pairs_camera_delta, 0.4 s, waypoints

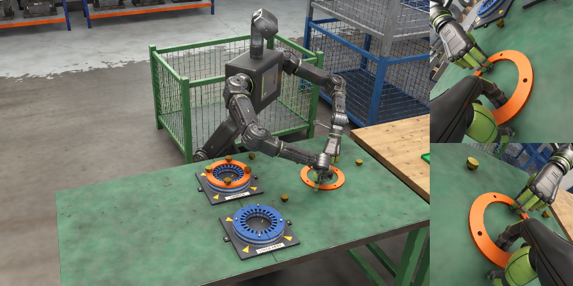R 463 190 1956, 2 84 53, 40 -49 77, 39, tips 16 16 125, 24 70 125, 6 70 125, -9 40 66, -21 39 59. L 531 105 2089, 1 85 52, 40 -48 78, 38, tips 15 -17 124, 24 -70 126, 6 -69 125, -10 -40 66, -22 -40 59. Base. Camera 1217, -1 -85 -53

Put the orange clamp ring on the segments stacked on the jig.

R: position x=-1 y=+4 z=+3 rotation rx=+0.6 ry=+0.0 rz=-0.1 grip=-15 thumb thumb_x=+0 thumb_y=+12 thumb_z=-2 index index_x=-1 index_y=-8 index_z=-2 middle middle_x=+0 middle_y=-6 middle_z=-2 ring ring_x=+0 ring_y=+0 ring_z=-1 little little_x=+0 little_y=+0 little_z=+0 | L: position x=+0 y=+4 z=+3 rotation rx=-0.2 ry=+0.0 rz=+0.2 grip=-24 thumb thumb_x=+1 thumb_y=-19 thumb_z=-3 index index_x=-1 index_y=+10 index_z=-2 middle middle_x=+0 middle_y=+10 middle_z=-3 ring ring_x=+0 ring_y=+0 ring_z=-2 little little_x=+1 little_y=+0 little_z=-2 | base forward=+0 left=+0 turn_left=+0.0
